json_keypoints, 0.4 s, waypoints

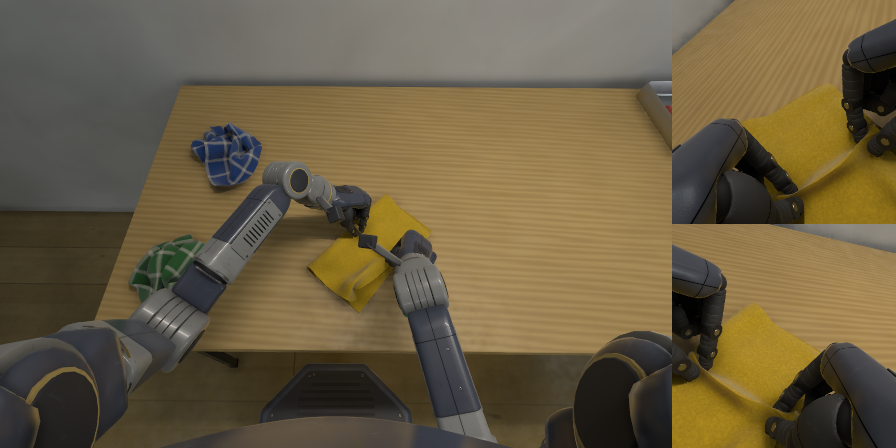R 394 -122 820, 19 26 -95, 83 -56 1, 0, tips 17 39 124, 16 55 126, 6 44 67, -10 40 60, -21 40 54. L 463 -53 819, -24 -19 -95, -59 81 -2, 0, tips 16 -35 124, 17 -50 125, 6 -44 66, -10 -41 59, -21 -40 53. Base. Head 0 60. Camera 97 1 1480, 50 0 -87, 0 -100 0
{"right": {"points": [371.6, -152.9, 933.6, 385.9, -116.4, 819.8, 402.5, -127.6, 820.0], "thumb": [17.0, 38.6, 124.1], "index": [16.4, 55.0, 125.6], "middle": [6.2, 43.6, 67.3], "ring": [-9.7, 39.7, 59.9], "little": [-21.2, 40.0, 54.1]}, "left": {"points": [491.4, -29.4, 933.7, 457.0, -44.7, 819.3, 468.8, -60.8, 819.6], "thumb": [16.3, -35.2, 124.5], "index": [17.0, -50.1, 125.2], "middle": [6.3, -43.5, 65.9], "ring": [-9.5, -40.6, 58.8], "little": [-21.3, -40.1, 53.5]}, "base": [0.0, 0.0, 0.000], "head": [0.000, 1.050]}

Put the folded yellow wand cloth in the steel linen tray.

{"right": {"points": [371.9, -154.2, 952.8, 385.4, -117.8, 838.8, 402.0, -129.0, 839.0], "thumb": [20.6, 75.8, 103.7], "index": [24.5, 17.9, 102.5], "middle": [6.2, 44.7, 63.6], "ring": [-9.7, 40.7, 56.9], "little": [-21.3, 41.2, 51.5]}, "left": {"points": [492.0, -28.9, 954.0, 457.7, -44.1, 839.6, 469.5, -60.2, 840.0], "thumb": [20.5, -74.9, 103.8], "index": [25.0, -13.0, 100.9], "middle": [6.3, -44.5, 63.0], "ring": [-10.5, -42.1, 55.8], "little": [-21.3, -41.1, 51.5]}, "base": [0.0, -0.1, 0.000], "head": [-0.001, 1.051]}
